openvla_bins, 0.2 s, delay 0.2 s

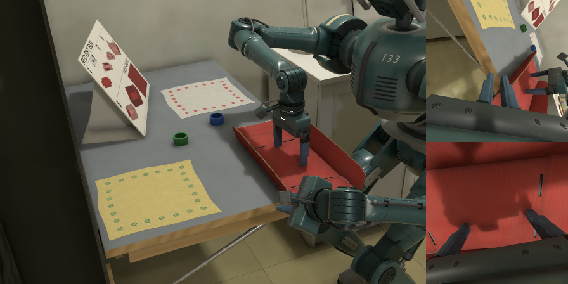R 211 26 1345, 6 87 49, -45 -41 79, 110. L 156 135 1090, -42 8 90, 36 -90 25, 14. Base. Camera 1488, -7 -87 -49

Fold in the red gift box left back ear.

128 128 128 128 128 128 255 127 128 132 120 129 104 24 128 128 128
